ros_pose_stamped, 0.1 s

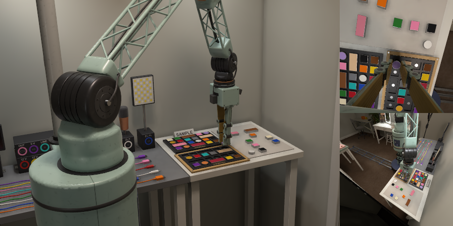R 690 453 55, 0 0 -100, -1 -100 0, 26. Base. Camera -183 -1168 795, 34 88 -32, 93 -37 -4
pose: {position: {x: 0.6897, y: 0.4530, z: 0.0545}, orientation: {x: 1.000, y: -0.005, z: -0.001, w: 0.000}}
gripper: {position: 0.0262}
base: {forward: 0.0000, left: 0.0000, turn_left: 0.000}

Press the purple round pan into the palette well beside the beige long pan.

pose: {position: {x: 0.6893, y: 0.4518, z: 0.0439}, orientation: {x: 1.000, y: -0.005, z: -0.001, w: 0.000}}
gripper: {position: 0.0179}
base: {forward: 0.0000, left: -0.0001, turn_left: 0.000}
